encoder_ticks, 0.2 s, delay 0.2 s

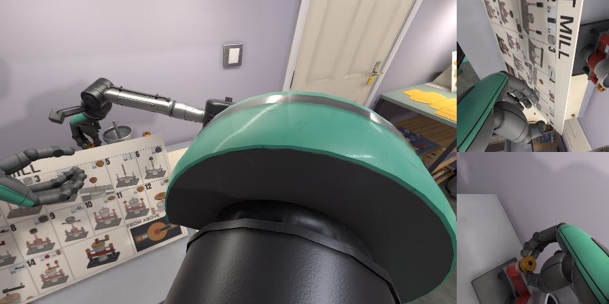R joints 52 61 -43 75 59 -57 18, 599 -466 157, 3 0 -100, 98 -17 3, 18, tips 7 30 124, 31 60 125, 11 66 125, -10 42 62, -22 41 56. L joints 82 -4 -75 66 103 -68 140, 419 -286 283, -27 -95 -17, 1 -18 98, 30, tips 15 -24 124, 21 -69 126, 4 -69 125, -12 -70 122, -28 -72 109. Torso joints 336. Base. Head -73 38. Camera 44 -83 565, 20 -76 -62, -96 -29 4
2639,2740,1561,2899,2717,1395,2252,18,7,30,124,31,60,125,11,66,125,-10,42,62,-22,41,56,2979,2001,1196,2800,3222,1276,3640,30,15,-24,124,21,-69,126,4,-69,125,-12,-70,122,-28,-72,109,336,0,0,2048,1214,2478

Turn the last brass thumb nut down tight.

2640,2740,1561,2899,2717,1395,2252,3,15,40,122,25,55,124,9,58,123,-10,42,63,-22,41,56,2979,2002,1196,2800,3222,1276,3640,30,15,-24,124,21,-68,125,4,-69,125,-12,-70,122,-27,-72,109,336,0,0,2048,1215,2479
